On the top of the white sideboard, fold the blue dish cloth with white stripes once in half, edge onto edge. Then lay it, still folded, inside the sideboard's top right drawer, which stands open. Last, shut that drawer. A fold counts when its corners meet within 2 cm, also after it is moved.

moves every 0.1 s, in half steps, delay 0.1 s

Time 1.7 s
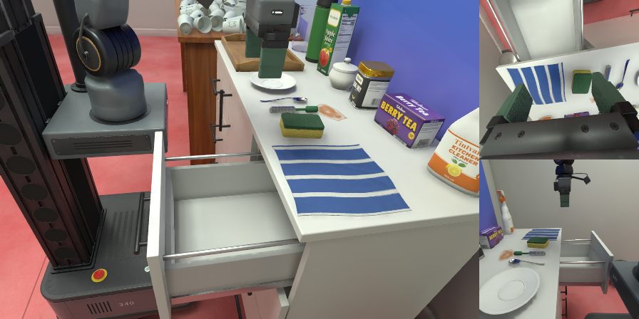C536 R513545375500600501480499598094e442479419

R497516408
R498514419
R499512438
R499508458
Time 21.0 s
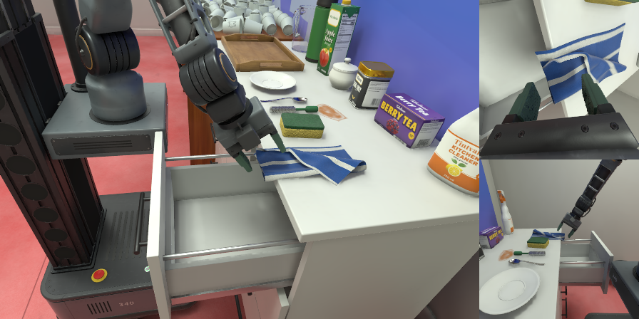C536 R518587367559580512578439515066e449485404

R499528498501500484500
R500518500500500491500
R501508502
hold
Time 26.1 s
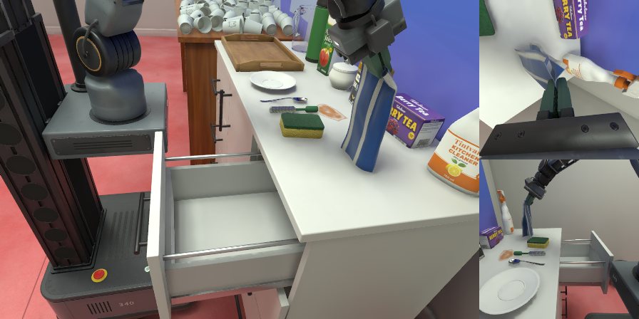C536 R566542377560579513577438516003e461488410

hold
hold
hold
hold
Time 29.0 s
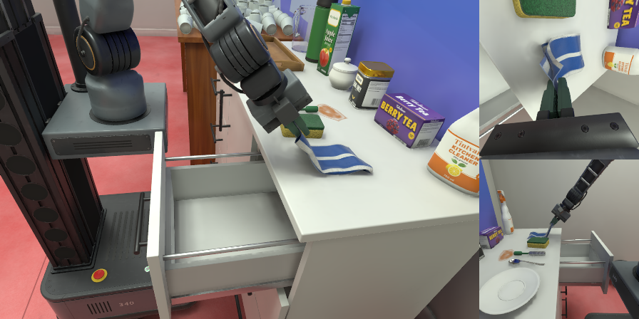C536 R532575370565575513574434515003e450484407

R447556488
R463542492500500500500
R473532495
R483522497
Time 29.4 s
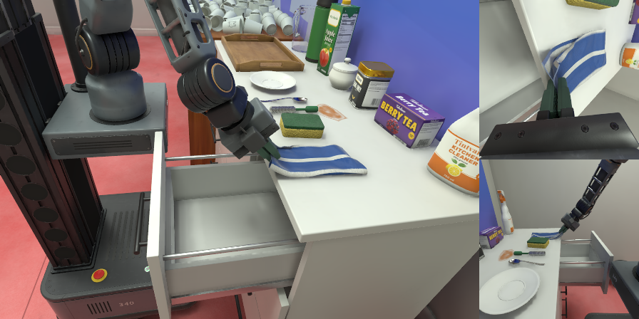C536 R522586368566574514573433515003e450486403

R490514498
R495506498
hold
hold
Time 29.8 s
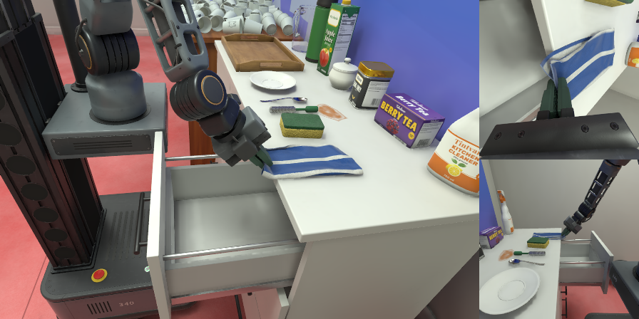C536 R520589367565574514573433515003e450486402

hold
R503500501500500500510
R504500500500500500517
R507504501
R510506502500500500527
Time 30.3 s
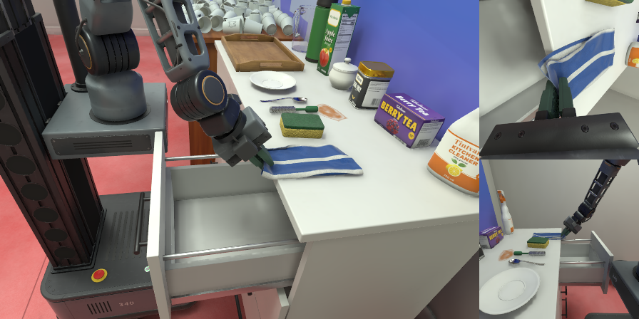C536 R520589367565574514573433515015e450486401

R510506502
R510506502500500500522
R510506502
R510504502500500500511
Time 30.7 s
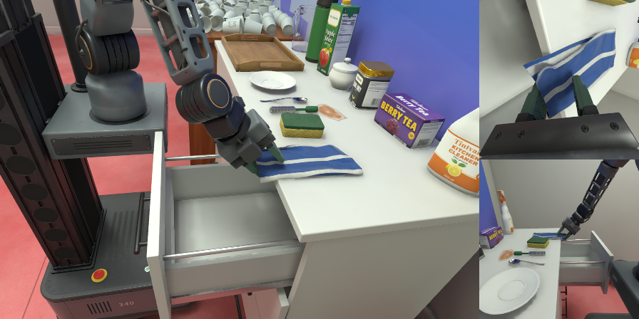C536 R523590368565575514573433515046e452487401

R508502503
R505502502
hold
hold
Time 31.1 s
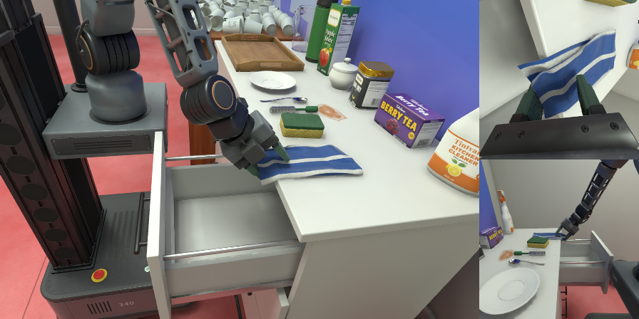C536 R524591368565575514573433515052e453488401

hold
R497500504500500500505
R496498506500500500513
R493496512
R491496518500500500514
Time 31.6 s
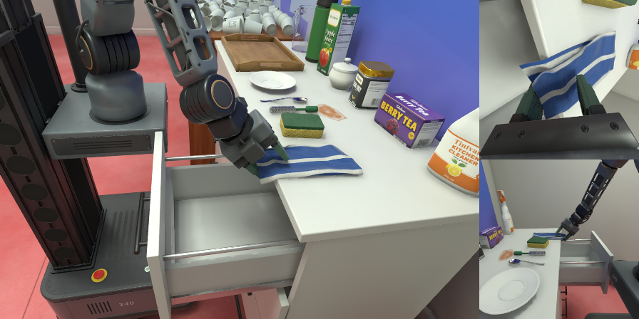C536 R523590369565575514573433515055e452487401

R488498526
R486500531
R488508526
R493514517
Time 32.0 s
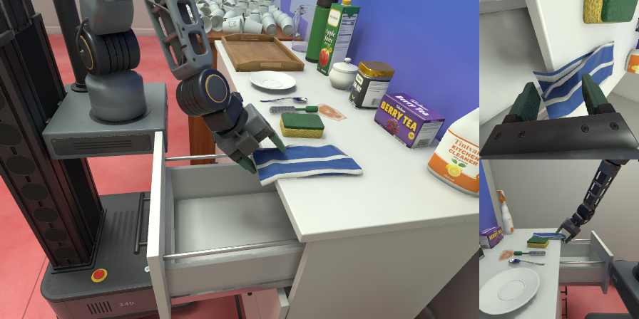C536 R520590375565574513573433515066e451485404

R494520510500500500500
R493522508
R495518504
R497512504
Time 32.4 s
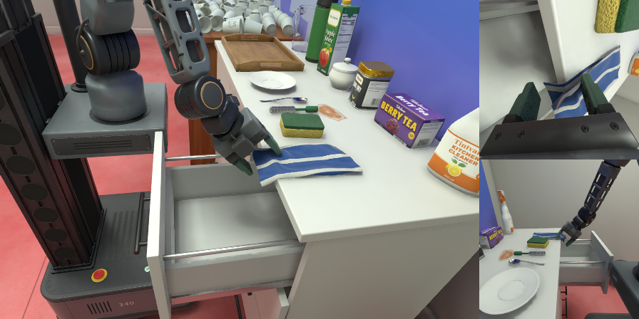C536 R519595377565574513573433515066e452486403

hold
R498504501
hold
hold
hold
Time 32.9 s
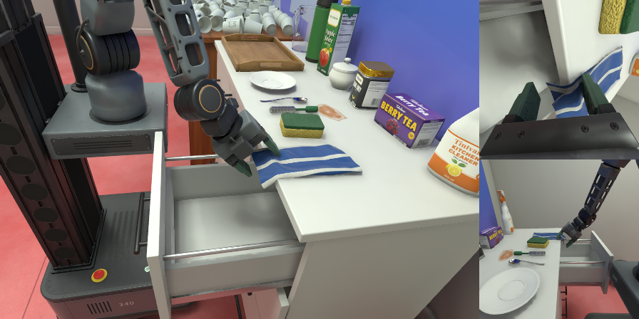C536 R519595377566574513572433515067e452487403

hold
R503504501
R508504503
R515504504
R521504506
R522502505
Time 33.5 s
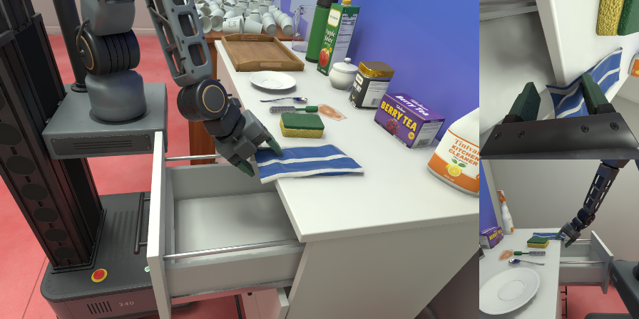C536 R522595378566574513572433515066e454487403

R522502505
R518504505
R512504503
hold
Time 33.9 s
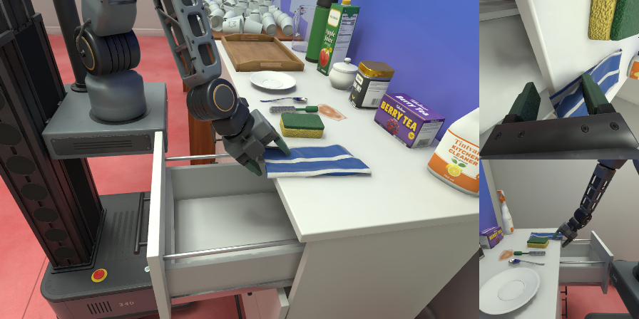C536 R525595378566574513573433515066e455488403

hold
R503502501
hold
hold
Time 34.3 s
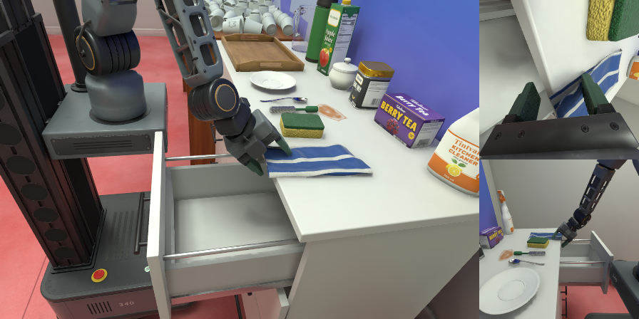C536 R526595378566574513573433515066e456488403

R498500501
R497494499
R493486495
R489478492
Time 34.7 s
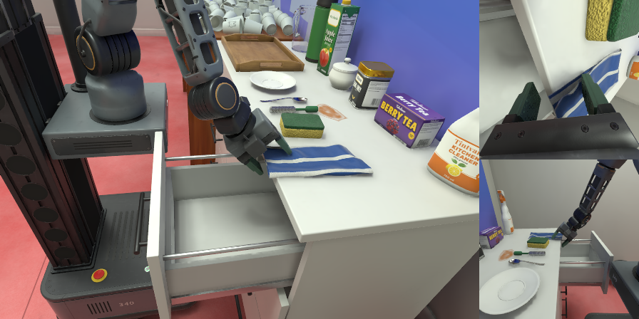C536 R525594378565574513573433515066e454487404

R486474489
R487474486
R489480487
R494488492
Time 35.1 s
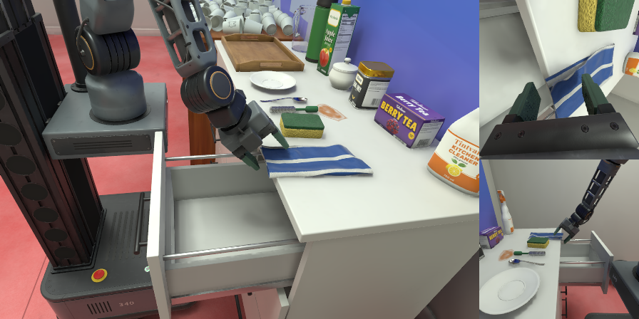C536 R522589375565574513573433515066e450485405

R496494497
hold
hold
hold
R496506502
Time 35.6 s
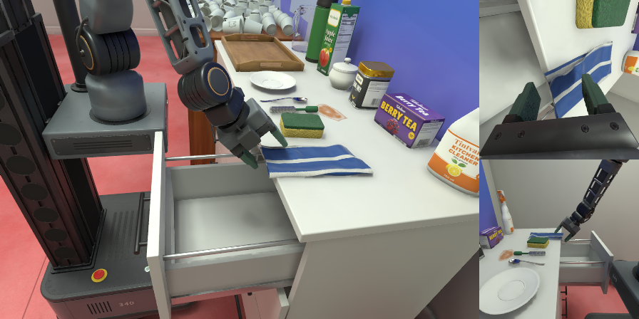C536 R522588375565574513573433515066e450484406

R491514504
R489520505
R490524507
R491524509
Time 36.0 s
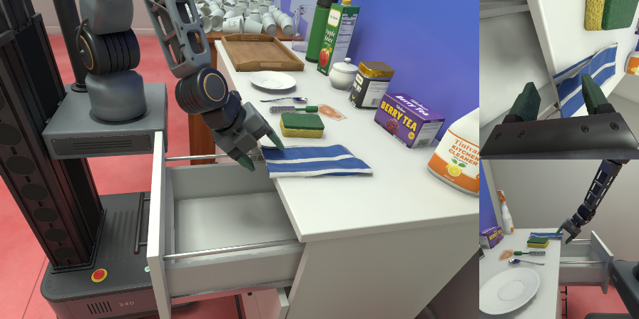C536 R520591376565574513573433515066e451485404

R495522507
R495516504
R497510504
R498506501
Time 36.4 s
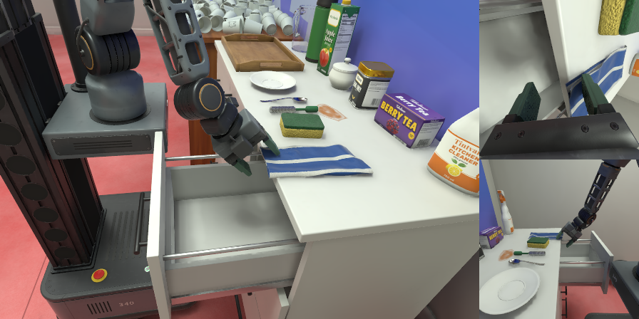C536 R519595377566574513573433515066e452486403

hold
hold
R493504499
R486504498
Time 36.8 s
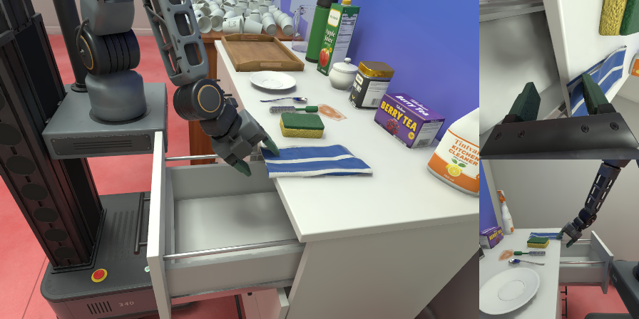C536 R518595377566574513572433515067e452486403

R481504498
R483504497
hold
hold
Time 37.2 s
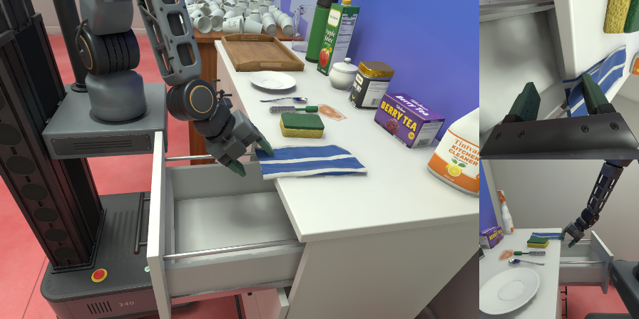C536 R515595377566574514572433515067e451486403

hold
R499496498
R499490498
R504482494
R508478489
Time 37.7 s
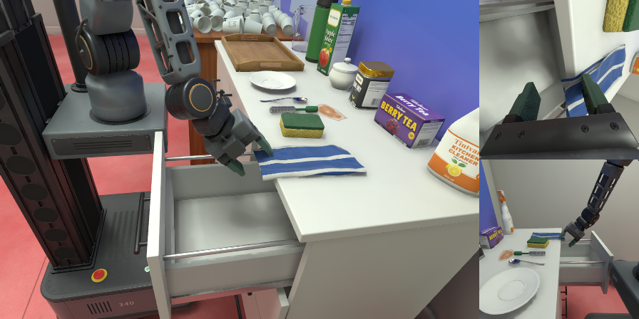C536 R515593376566574513573433515066e449485404

R512482479
R514490473
R513496476
R509498482
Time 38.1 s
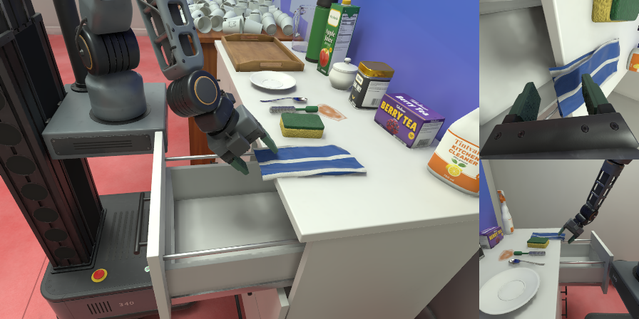C536 R518590372565574513573433515066e450485403

hold
hold
hold
R510502502
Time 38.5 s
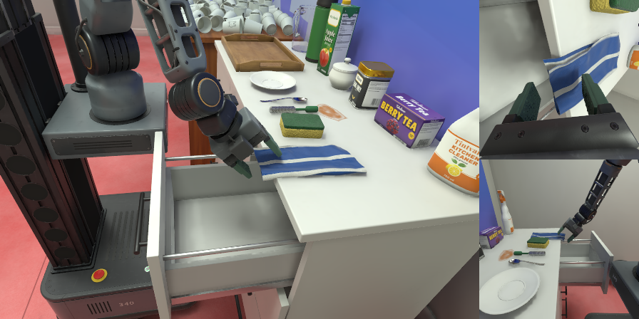C536 R519590370565574513573433515066e450486402

R520504504
R528508507
R529508506500500500489
R517504503
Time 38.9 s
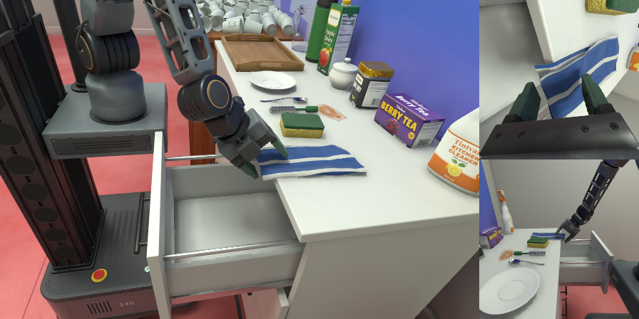C536 R524592371565575513573433515066e453487402

R500496500500500500478
R488492499
R488492497500500500466
R490492498
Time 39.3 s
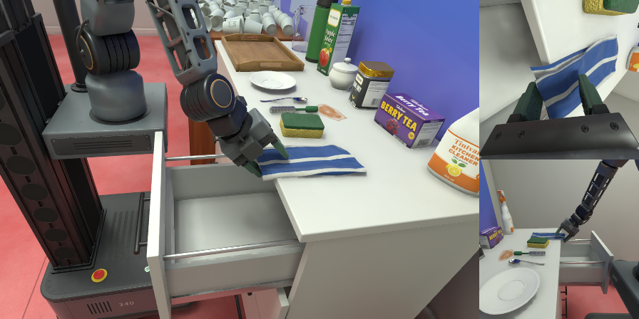C536 R523591371565575513573433515048e452487402

R493492499500500500471
R495494498
R495496498500500500478
R495496498
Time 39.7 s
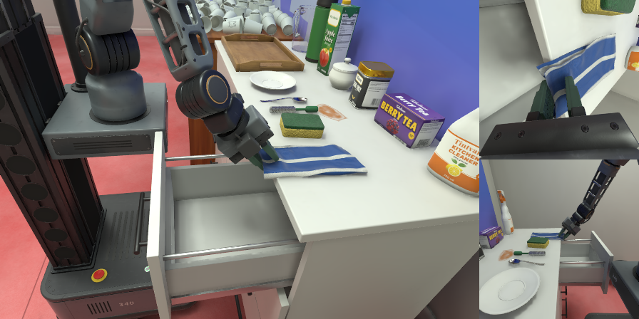C536 R521589371565575513573433515012e451486403

R496494500500500500488
R497494499
hold
hold
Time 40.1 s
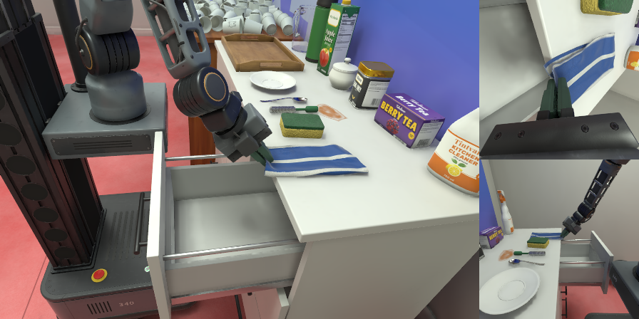C536 R521588371565575513573433515003e450485403

R500500500
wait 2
R500494500
R500488500499500503500
R501476502498500510500
R503464501498500514500
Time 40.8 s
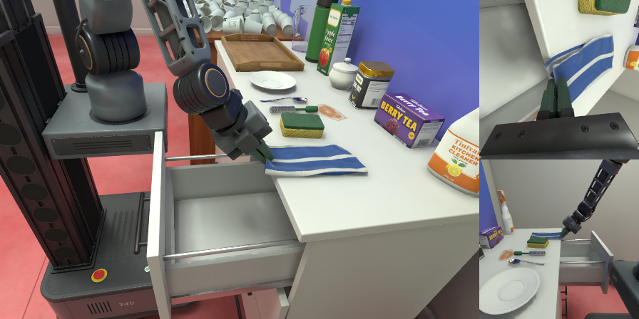C536 R521586371563577513575436515003e449484405

R504448503497500521500
R504436503493498528500
R504426505493498535500
R502420504492496537500
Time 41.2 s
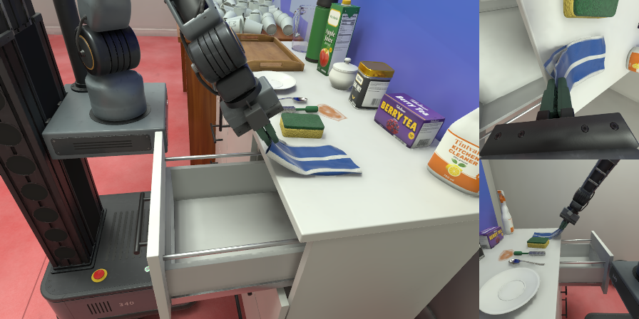C536 R522573371548587510585451518003e444481412

R497420504489492541500
R491424504487486542500
R483430506485480538500
R476436505487472533500
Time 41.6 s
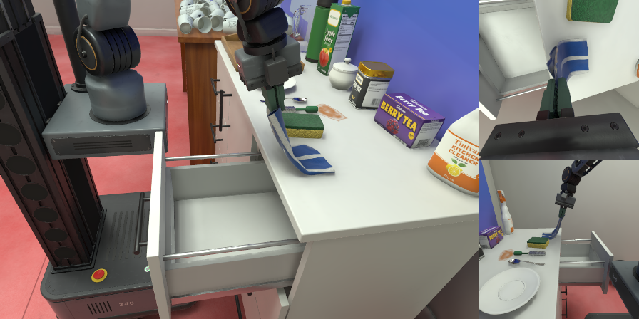C536 R520556372520598505593479530003e444480416

R473450504489464528500
R472466502492460524500
R470482503493456517500
R467494501494454510500
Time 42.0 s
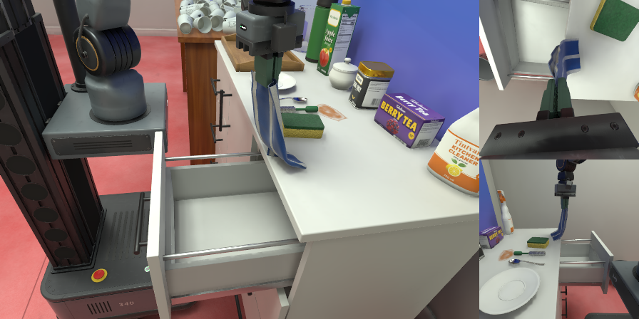C536 R514548373503600501583497556003e443480418

R465508497496452506500
R466518494499452503500
R469524495500450500500
R470526497500450500500
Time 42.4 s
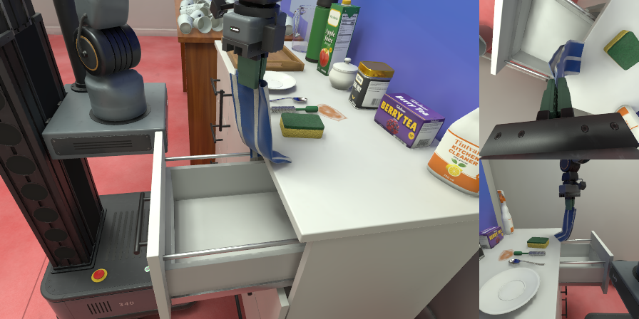C536 R507551372500600500558500582003e439479419

R472534502500450500500
R478542509500450500500
R482550518498450501500
R486556520498450501500
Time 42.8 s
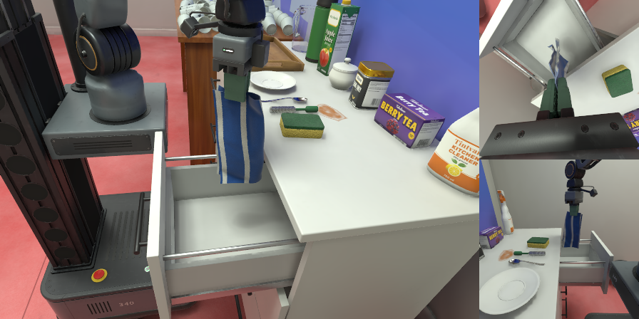C536 R502560374500600500525500597003e438478420

R489558523500452500500
R489556523500454500500
R490550520500460500500
R493540517500468500500
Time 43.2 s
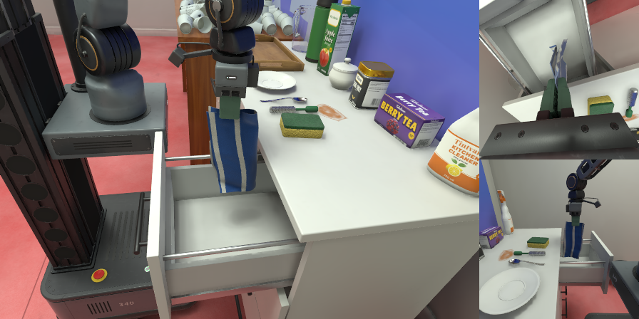C536 R499571379499600500492500600003e439478420

R496526511500478500500
R497516508500486500500
hold
hold
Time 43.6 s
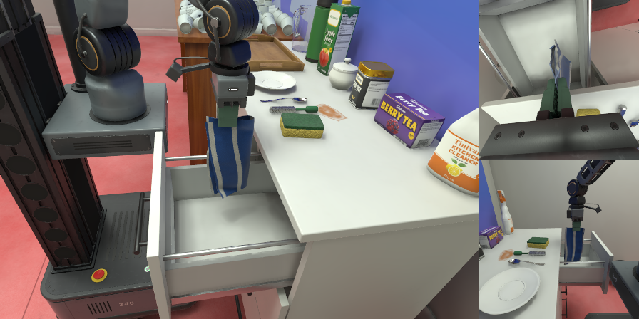C536 R499575381499600500480500598003e439478420

R500500500
hold
hold
hold
